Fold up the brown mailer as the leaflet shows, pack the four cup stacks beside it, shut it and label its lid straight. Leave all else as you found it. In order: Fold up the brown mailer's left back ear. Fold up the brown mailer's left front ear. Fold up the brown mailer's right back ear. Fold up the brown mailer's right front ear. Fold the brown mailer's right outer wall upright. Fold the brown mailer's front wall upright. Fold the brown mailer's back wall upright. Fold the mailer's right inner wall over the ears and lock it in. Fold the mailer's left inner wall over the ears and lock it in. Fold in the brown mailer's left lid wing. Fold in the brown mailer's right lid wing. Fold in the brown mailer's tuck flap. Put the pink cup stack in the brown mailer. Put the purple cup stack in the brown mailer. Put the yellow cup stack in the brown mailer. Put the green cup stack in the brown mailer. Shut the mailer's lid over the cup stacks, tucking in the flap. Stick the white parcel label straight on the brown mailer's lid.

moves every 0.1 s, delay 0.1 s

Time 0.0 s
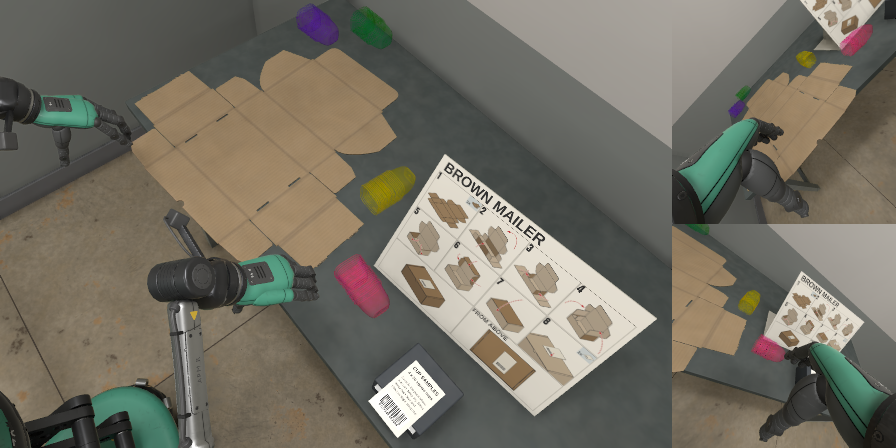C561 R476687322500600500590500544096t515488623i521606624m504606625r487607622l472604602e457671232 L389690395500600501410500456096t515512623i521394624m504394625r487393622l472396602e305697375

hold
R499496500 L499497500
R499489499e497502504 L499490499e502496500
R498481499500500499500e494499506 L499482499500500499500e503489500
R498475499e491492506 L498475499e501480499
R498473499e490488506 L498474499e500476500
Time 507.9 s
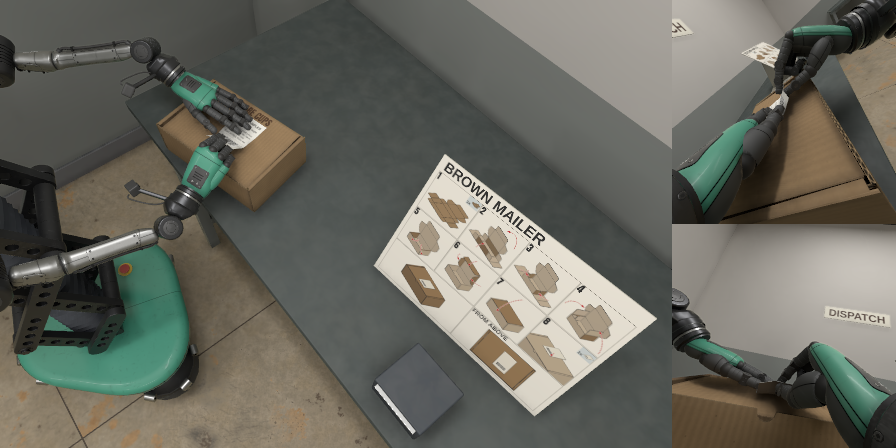C561 R440714421527538589544413523000t514543624i516555625m506544566r490542558l478540553e351697330 L431731445526596486416530546031t555396574i527356596m504345600r482354597l460377585e317692457

L499508500i500505506r500504504
Lm499508509
Lr500502502
Li501504505
L498509500
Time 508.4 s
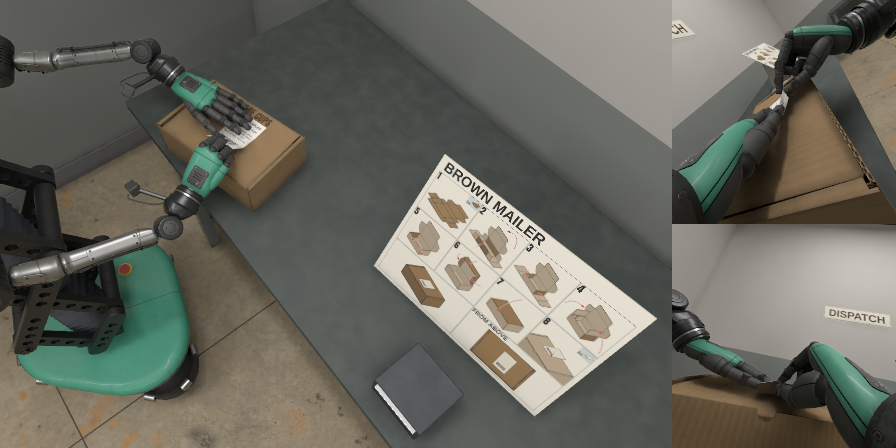C561 R440714421527538589544413523000t514543624i516555625m506544566r490542558l478540553e351697330 L431731444527595486417530546031t555396574i527356596m504346601r482355597l460377585e317692457

Lt498499500i501504504m499507507
Li500505505
Lt500500501
Lm500509509
L498509500t500500501i500506506
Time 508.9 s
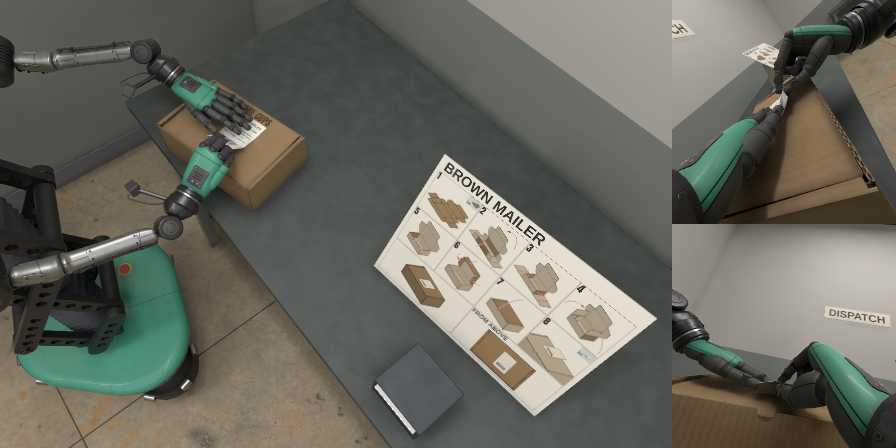C561 R440714421527538589544413523000t514543624i516555625m506544566r490542558l478540553e351697330 L431731444527595486416530546030t554396574i527356596m504346601r482354597l460377585e317692457

Rt502503499i500497499 Lt502501500
Rt501501500i500499500 Lm499509509
R501499500t500499500i500501500 Lt503501500r500503503
Ri500502500 Lm499509510
Rt500498500i500502500 Li501506506
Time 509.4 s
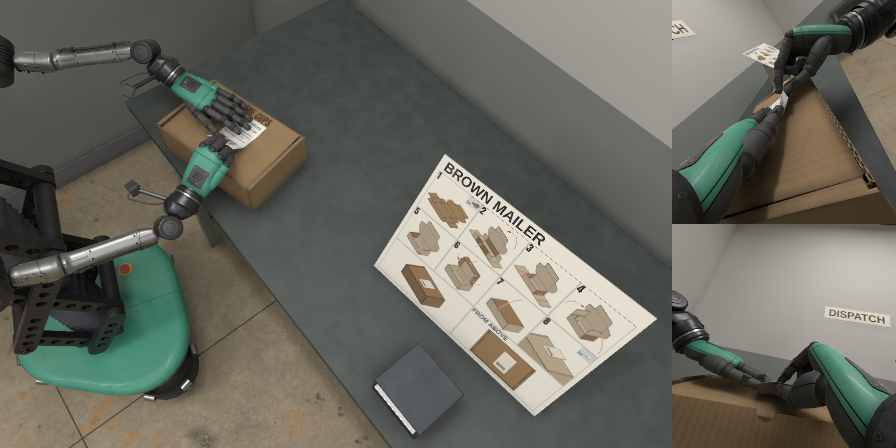C561 R440714421527538589544413523000t514542624i516555625m506544566r490542558l478540553e351697330 L432731444527595486417531546030t554396574i527356596m504346601r482355597l460377585e317692457

R500500500t500498500i499503500 Lt503501500m499510510r500503503
Rt501493500i499506500m500500501r500500501l500500501 Lt503501500i500506507r500503504
Rt501491500i499504500m500499503r500499504l501498502 Lt503501500i500507507
Rt502490500m500499504r500499505l501498503 Lt504502500
Rm500499504r500499505l501498503 L498509501t502501500i500506506
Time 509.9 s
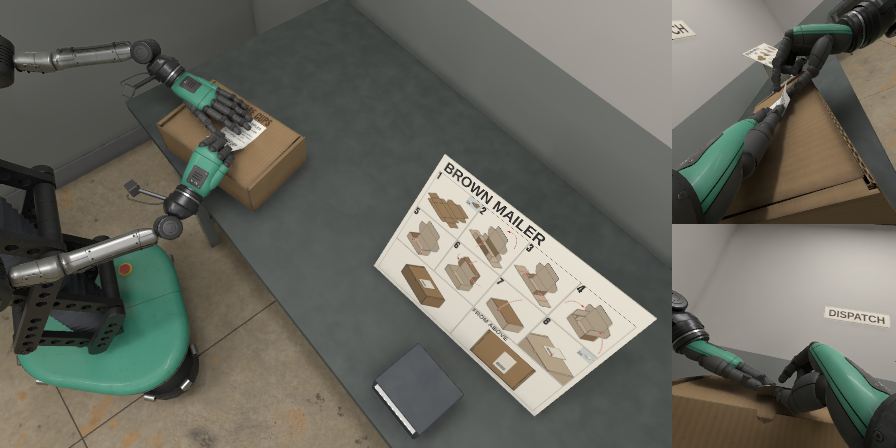C561 R440714420527538589544413523002t513535624i516560625m506544567r490542559l478540554e350697330 L432731444527595486417531546030t556396574i527357597m504346601r482355597l460377585e317692457

Rt504496500m500499504r500499503l500500502 Lt499500500i500506506
Rr500500502l500500502 Lt497499500i500505506
Rt505500500m500500502r500500502e502500496
R500499501t505501500m500501502l500500502 Lm499510510
R500499500t505502500
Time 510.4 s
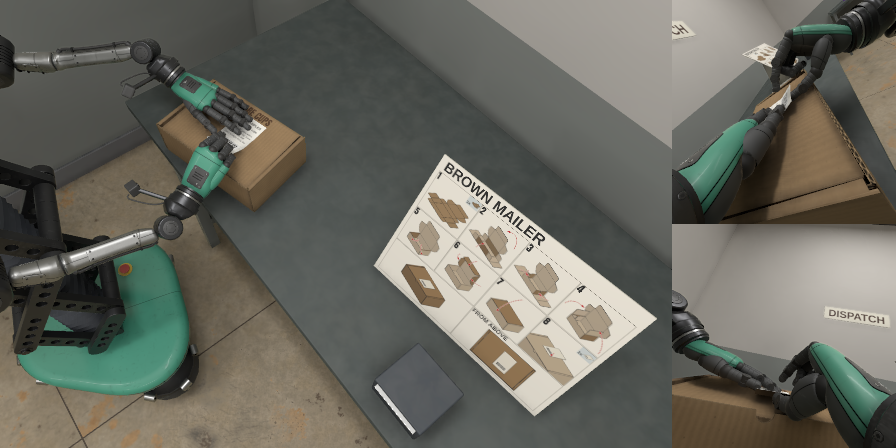C561 R440714420527538589544413523008t513529624i515561625m507542572r490541565l479538557e351697329 L432731444527595486417531546030t556396574i527357598m504347602r482355598l460377585e317692457

R498499497t505502500 Li500505505
R495499494t505502500l500501501 Lr500502502
R493498491t505503500
R492498490t503503500
R494499491t498502500
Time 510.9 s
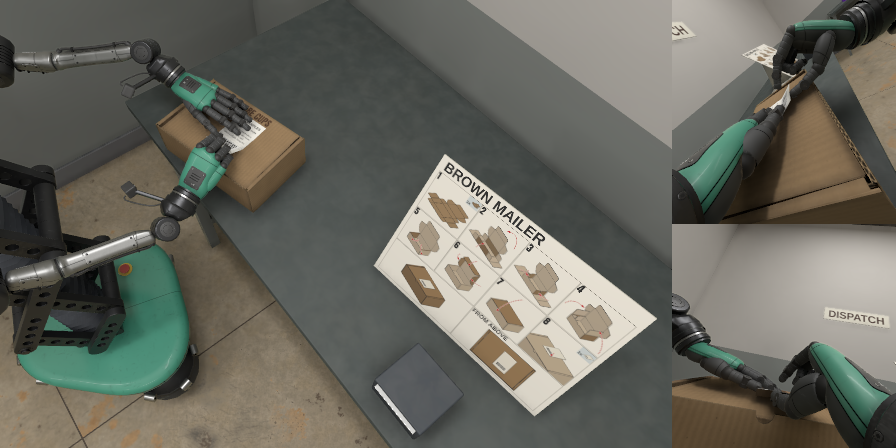C561 R438713419527537589544413523007t518531624i515561625m507543574r490541566l478539559e349697327 L431731444527595486417531546030t556396574i527357598m505347602r483355598l460377585e317692457

R495499491t497496500i500505500 Li499504504
R497494487t497490500i499510500
R499488481t498485500i499515500
R506484477499499500500t499483500i500518500
R515482475498497501500t500482500i500518500 Lm499510511
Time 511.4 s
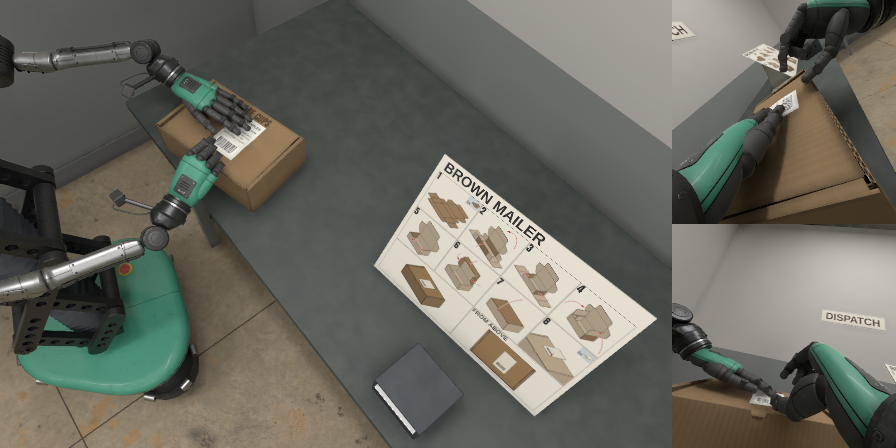C561 R436710412527538589544413523018t515524624i515570625m507543574r490541566l478539559e345696321 L431731444527595486417531546030t556396574i527357597m505346601r483355597l460377585e317692457

R529481475496494502500t500481500i500518500e535492466
R541481476494492503500t500481500i500518500e552486465
R548482477492491503500t500482499i500514500e559481470 Li499503504m499509510
R549481477492491503500t500487498i500513498e558477478 Lm498509509
R549481477492491503500e555474486 Lm498509510
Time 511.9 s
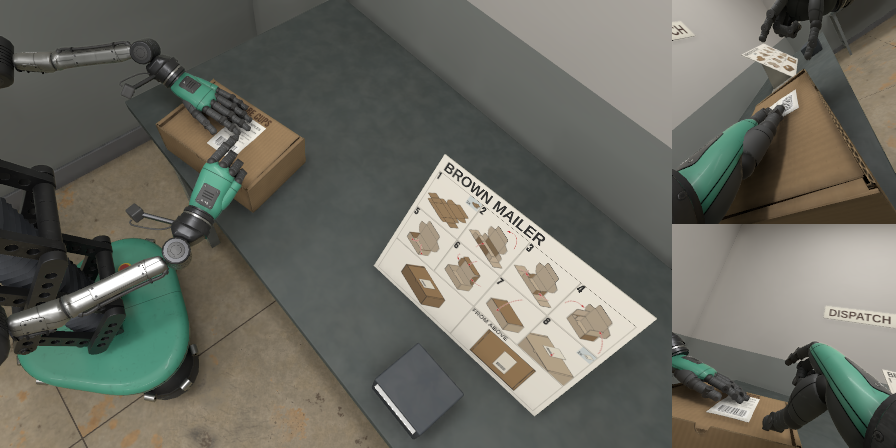C561 R450700399516546587544417536061t515495625i515599625m507543574r490541566l478539559e364691305 L431731444527595486417531546030t556396574i527357597m505346602r482355597l460377585e317692457

R545482478493491502500e549474493 Lm498511511
R529489486495495501500 Lm498509510
R512497495498498501500 L499509501m499510510r499503503
hold
hold
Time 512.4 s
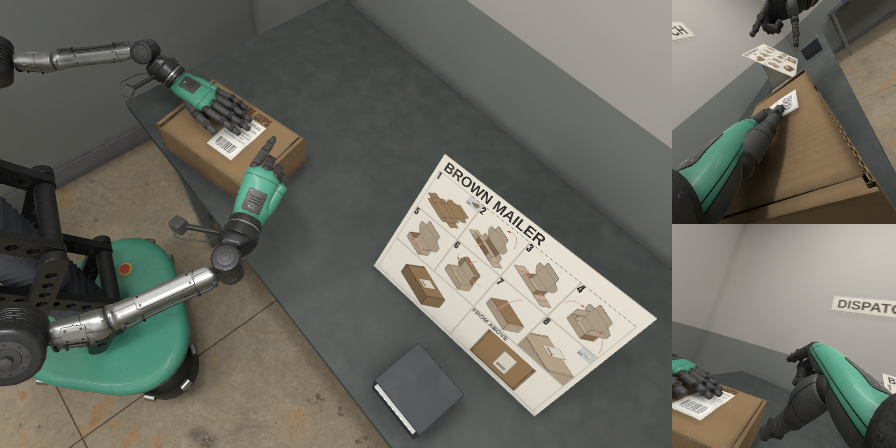C561 R467694390504555584542423549071t515488623i515604624m507543574r490541566l478539559e384681301 L431731444527595486417531546030t556396574i527356597m504346601r482355597l460377585e317692457

R500501501 Li500503503m499509509
Lm499510510
hold
Lm499511510r500503504
hold
Lm499512511
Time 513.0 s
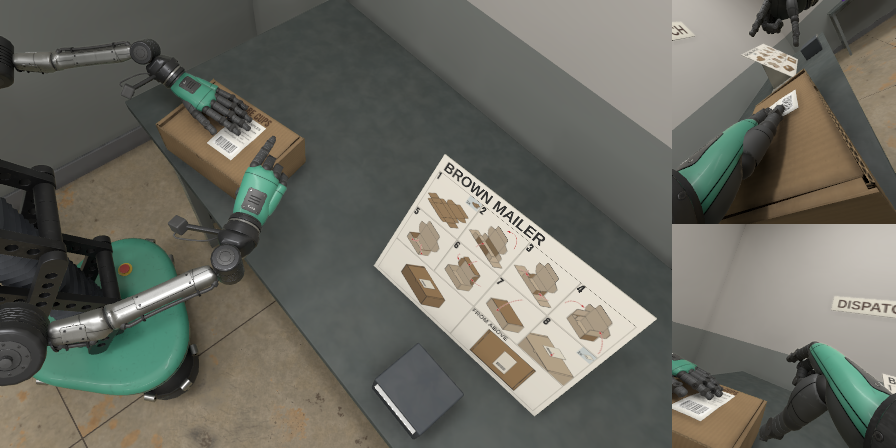C561 R467694390504555584542423548071t515488623i515604624m507543574r490541566l478539559e383681301 L431731444527595486417531546030t556396574i527357597m504346601r482355597l460377585e317692457

hold
L499508501m499512512r500503503
L498498502m499513512
L498487501
L497480499i500502501m499512511
L493478494i500498498r500499498
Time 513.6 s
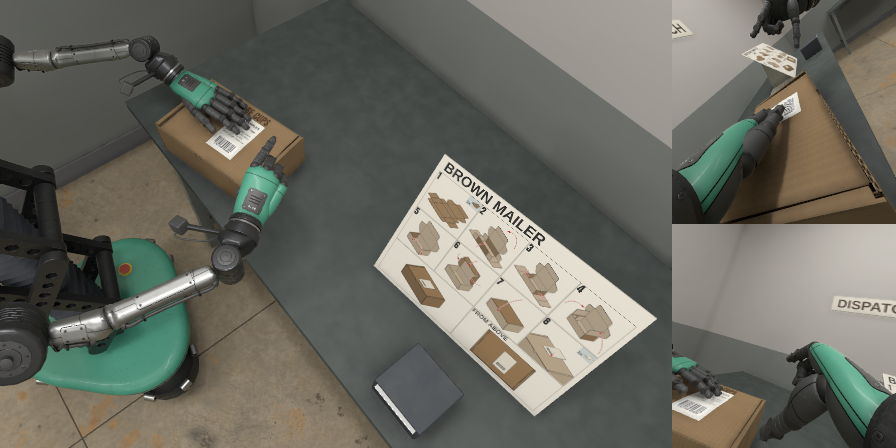C561 R467694390504555584542423548071t515488623i515604624m507543574r490541566l478539559e383681301 L431728444525596486416529546026t556396574i527359600m504352607r482357600l460377585e317692458

L482485479i500497497m500500501r500498498
L473494467m501492493
L477504471m501490491r500498499
L487509483m501490491
L495513494
